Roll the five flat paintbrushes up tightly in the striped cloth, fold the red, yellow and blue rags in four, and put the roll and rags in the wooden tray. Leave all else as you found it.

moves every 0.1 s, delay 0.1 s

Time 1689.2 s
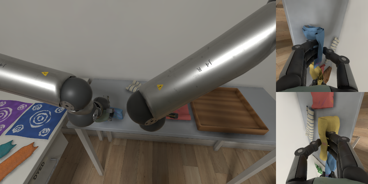C541 R514610350505569572495572431001t500492644i523509647m500510647r477510647e562507302 L469610354505569572505428569000t500507643i523487646m500490645r477487647e402524307

R513478517 L506478518
R513477517e523491491 L506477518e500491495
R514476518e521491490 L506477518e501490496
R513479515 L506478516
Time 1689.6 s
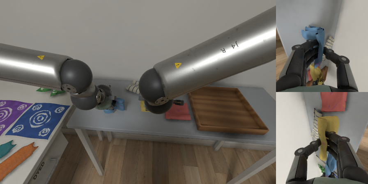C541 R519601358505569572495572431001t500492644i523509647m500510647r477510647e572503299 L471601362505570572505428569000t500507643i523487646m500490645r477487647e401520305

R511482513 L505481514
R507487509 L503487510
R504491506 L502492506
L501496502
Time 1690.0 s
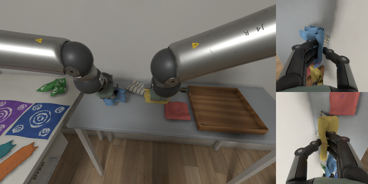C541 R523594364505569572495572431001t500492644i523509647m500510647r477510647e579501296 L472594368505570572505428570000t500507643i523487646m500490645r477487647e402517304

hold
hold
R501499499
hold
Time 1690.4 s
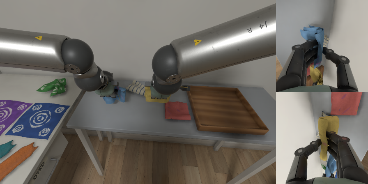C541 R523593365505569572495572431001t500492644i523509647m500510647r477510647e579501296 L473593369505570572505428569000t500507643i523487646m500490645r477487647e402517304

hold
hold
hold
B500497500
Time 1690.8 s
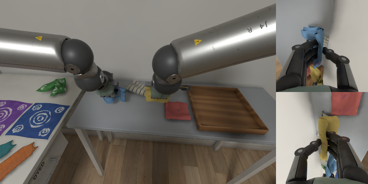C541 R524593365505569572495572431001t500492644i523509647m500510647r477510647e579501296 L473593369505570572505428569000t500507643i523487646m500490645r477487647e402517304

B500490500
B500479500
B500468500
B500459500
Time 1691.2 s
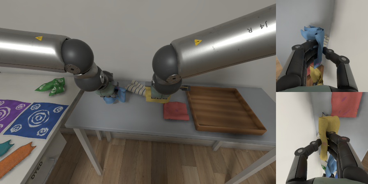C541 R524593365505569572495572431001t500492644i523509647m500510647r477510647e581501296 L473593369505570572505428569000t500507643i523487646m500490645r477487647e404517304

B500451500
B500445500
B500439500
B500436500
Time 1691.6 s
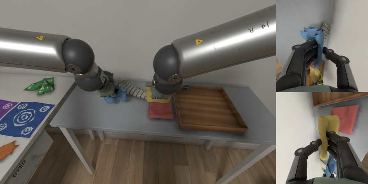C541 R524593365505569572495572431001t500492644i523509647m500510647r477510647e580501296 L473593369505570572505428569000t500507643i523487646m500490645r477487647e403517304

B500434500
B500433500
B500434500
Rm500492497 B500437500
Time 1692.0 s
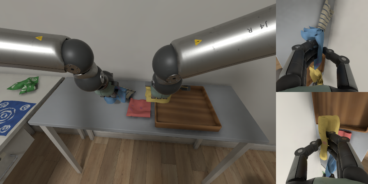C541 R524593365505569572495572431001t500492644i523509647m500510647r477510647e580501296 L473593369505570572505428569000t500507643i523487646m500490645r477487647e402517304

L499499499 B500440500
B500446500
B500454499
B500462499
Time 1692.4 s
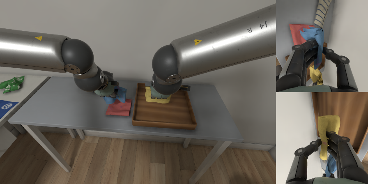C541 R523593365505569572495572431001t500492644i523509647m500510647r477510647e579501296 L472593369505570572505428569000t500507643i523487646m500490645r477487647e401517304

B500473500
B500482500
B500492500
hold
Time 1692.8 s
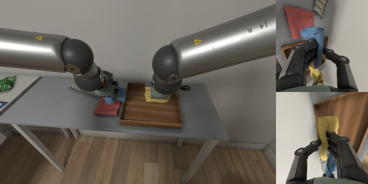C541 R523593365505569572495572431001t500492644i523509647m500510647r477510647e578501296 L472593369505570572505428569000t500507643i523487646m500490645r477487647e401517304

hold
hold
hold
hold
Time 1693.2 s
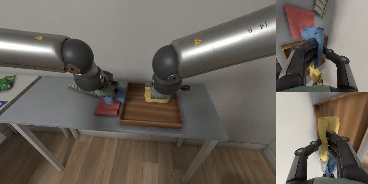C541 R524593365505569572495572431001t500492644i523509647m500510647r477510647e580501296 L473593369505570572505428569000t500507643i523487646m500490645r477487647e402517304

hold
hold
hold
hold
hold
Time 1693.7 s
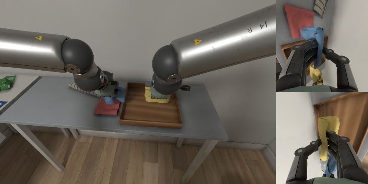C541 R524593365505569572495572431001t500492643i523509647m500510647r477510647e579501296 L473593369505570572505428569000t500507643i523487646m500490645r477487647e402517304

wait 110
R502499502
R503500506
R505501513
R507501519
R509502524
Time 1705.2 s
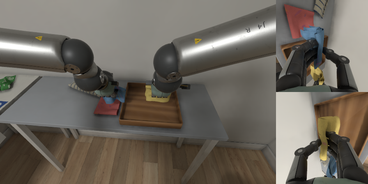C541 R525593368505569572495572431001t500492643i523509647m500510647r477510647e581502297 L473593369505570572505428569000t500507643i523487646m500490645r477487647e402517304

R511503527
R511502529
R511502529e502509506
R510502529
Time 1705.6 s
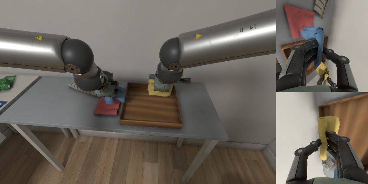C541 R528594380505569572495572431001t500492643i523509647m500510647r477510647e583507299 L473593369505570572505428569000t500507643i523487646m500490645r477487647e402517304

R509502528
R511503528500500500500
R511502529
R510504528e501520511
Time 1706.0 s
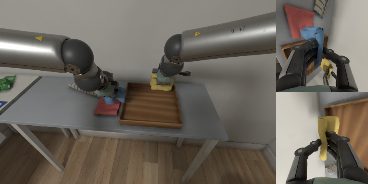C541 R533596394505569572495572431001t500492643i523509647m500510647r477510647e583511302 L473593369505570572505428569000t500507643i523487646m500490645r477487647e402517304

R508507528e501523512
R506511526
R504515524
R502517518
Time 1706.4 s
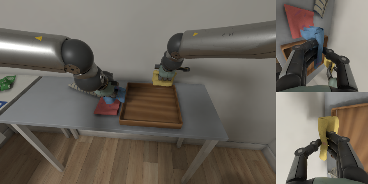C541 R536600406505570572495572431001t500492643i523509647m500510647r477510647e582519306 L472593369505570572505428569000t500507643i523487646m500490645r477487647e402517304

R501517512
R501513505
R501509501e500512504
R501504499e501509503
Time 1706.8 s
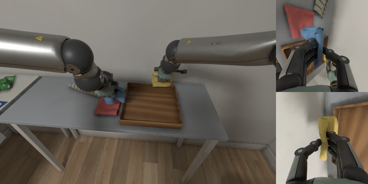C541 R536607413505569572495572431001t500492643i523509647m500510647r477510647e580525309 L473593369505570572505428569000t500507643i523487646m500490645r477487647e402517304

hold
hold
hold
hold
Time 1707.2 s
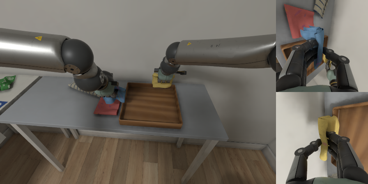C541 R536608413505569572495572431001t500492643i523509647m500510647r477510647e581527310 L473593369505570572505428569000t500507643i523487646m500490645r477487647e402517304

hold
hold
hold
hold
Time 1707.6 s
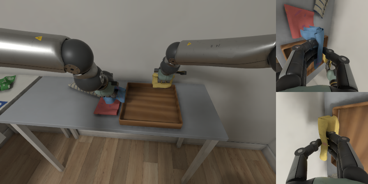C541 R536608413505569572495572431001t500492643i523509647m500510647r477510647e581527310 L473593369505570572505428569000t500507643i523487646m500490645r477487647e402517304

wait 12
R501500498
R501502496499500500500
R501506494
R501508492499500500500
R501510489499500500500
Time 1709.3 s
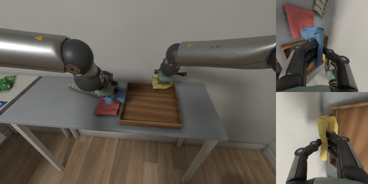C541 R536610411505570571495571430001t500492643i523509647m500510647r477510647e581527310 L473593369505570572505428569000t500507643i523487646m500490645r477487647e402517304

R500511488498500501500
R500512488
R500511488498500500500
R500511487498500500500
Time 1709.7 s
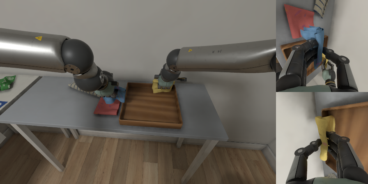C541 R536616406505572569495570428001t500492643i523509647m500510647r477510647e583529310 L473593369505570572505428569000t500507643i523487646m500490645r477487647e402517304

R499511487498500500500
R500512487497500500500
R500511487497500500500
R499511486497500500500
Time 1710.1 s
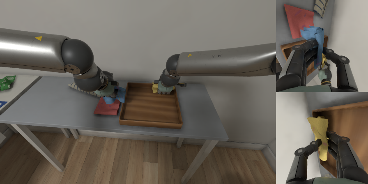C541 R536621401505574567495567426001t500492643i523509647m500510647r477510647e584530310 L473593369505570572505428569000t500507643i523487646m500490645r477487647e402517304

R499511486497500501500
R499510487497500501500m500492497
R499509486497500500500
R500508485497500500500
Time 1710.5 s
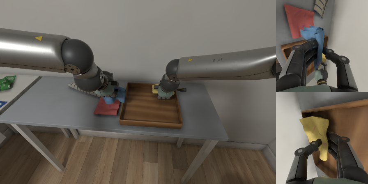C541 R536626396504577563495563423001t500492643i523509647m500510647r477510647e585532310 L473593369505570572505428569000t500507643i523487646m500490645r477487647e402517304

R500509485496500500500
R500508487497500500500
R499506488498500500500e499500500
R499504491498500500500
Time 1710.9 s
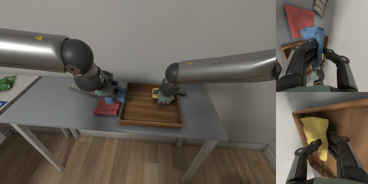C541 R536630390504580559495560420001t500492643i523509647m500511647r477510647e586533310 L473593369505570572505428569000t500507643i523487646m500490645r477487647e402517304

R499502495
R500500497
hold
hold
hold
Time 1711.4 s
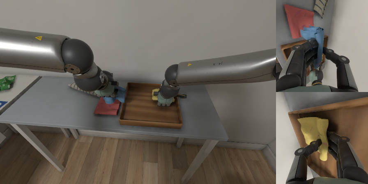C541 R535631388504581558495558419001t500492643i523509647m500511647r477510647e586532310 L473593369505570572505428569000t500507643i523487646m500490645r477487647e402517304

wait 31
R500499500t500494502i500503500m500502500r500503500
R500498501t500488502i500506500m500506500r500506500
R501497502t500483502i500509500m500511500r500509500
R501497502t500485501i500511500m500512500r500511500
R501497502t500492500m500508500
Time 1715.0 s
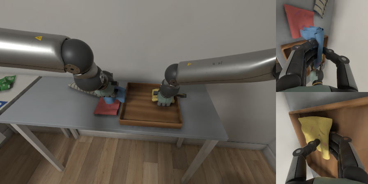C541 R535630389504581558495558419015t500483645i523514647m500516647r477515647e586532310 L473593369505570572505428569000t500507643i523487646m500490645r477487647e402517304

R500497501
R500497501m500501500
R501497502
hold
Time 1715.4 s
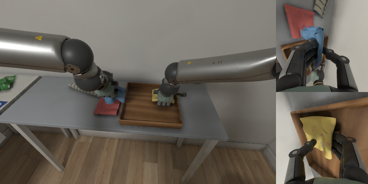C541 R535630390504581558495558419031t500475645i523522647m500523647r477523647e586532310 L473593369505570572505428569000t500507643i523487646m500490645r477487647e402517304

R501498500
R500498500
hold
hold
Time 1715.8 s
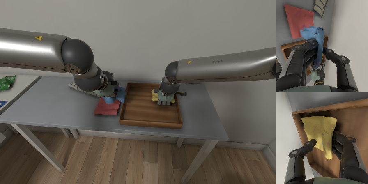C541 R535629391504581558495558419031t500475645i523522647m500523647r477523647e586532310 L473593369505570572505428569000t500507643i523487646m500490645r477487647e402517304

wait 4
R501499496
R500499493
R499498488
R499498484
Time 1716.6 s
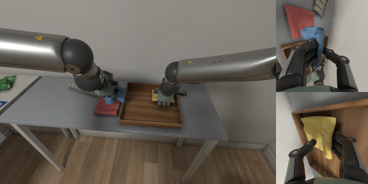C541 R535629389504581558495558419031t500475645i523522647m500523647r477523647e586532310 L473593369505570572505428569000t500507643i523487646m500490645r477487647e402517304

R499495481
R499491480
R500485483
R500480487e504486494
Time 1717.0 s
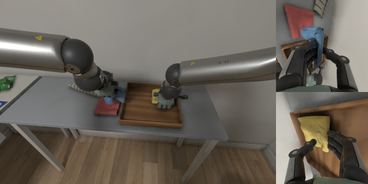C541 R535627382504581558495559419031t500475645i523522647m500523647r477523647e589529309 L473593369505570572505428569000t500507643i523487646m500490645r477487647e402517304

R502478490499500501500e505486493
R505478491498500501500e507487492
R507479491496500500500e508489492
R508478492496500500500e508488491
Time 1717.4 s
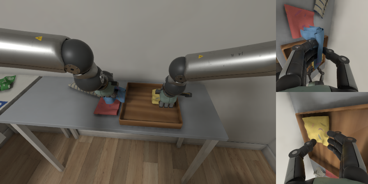C541 R536619378504582557494557418031t500475645i523522647m500523647r477523647e592523305 L473593369505570572505428569000t500507643i523487646m500490645r477487647e402517304

R508479492497500501500e508488491
R508480492497500501500
R507481492497500500500
R506483493497500500500
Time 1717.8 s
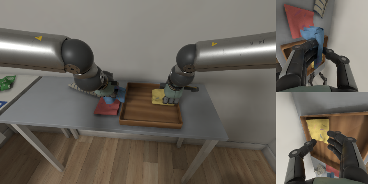C541 R539610374503585553494553415031t500475645i523522647m500523647r477523647e596517301 L473593369505570572505428569000t500507643i523487646m500490645r477487647e402517304

R504487495498500500500
R503492497498500500500
R502497499499500500500
R501499499
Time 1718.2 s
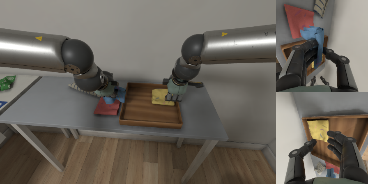C541 R541605373503587550494550414031t500475645i523522647m500523647r477523647e598515299 L473593369505570572505428569000t500507643i523487646m500490645r477487647e402517304

hold
hold
hold
R500499499
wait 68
L502499501
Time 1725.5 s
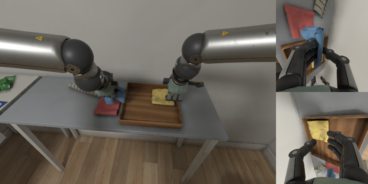C541 R541604373503587550494550414031t500475645i523522647m500523647r477523647e598515298 L473593369505570572505428569000t500507643i523487646m500490645r477487647e402517304

R501499498 L505500505
R501498496 L510500510
R501498495 L514500516
R501498494 L518501520
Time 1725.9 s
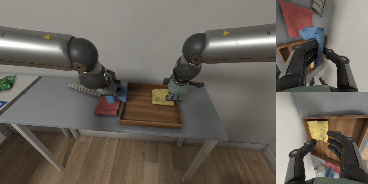C541 R542604372503587550494550414031t500475645i523522647m500523647r477523647e598515298 L475593372505570572505428569000t500507643i523487646m500490645r477487647e404518305

R502498493 L520502521
R502498493 L520501522
R501498493 L520501523
R501497493 L520501523e524503511
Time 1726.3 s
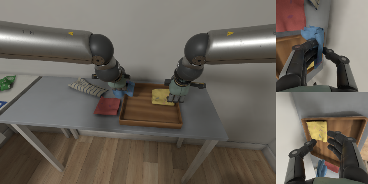C541 R542604369503587550494550414031t500475645i523522647m500523647r477523647e599514297 L483594383505570571505428570000t500507643i523487646m500490645r477487647e412519311

R501497493 L520501522501500500500
R501497493 L521500523
R501498493 L520501523
R501498493 L520501523
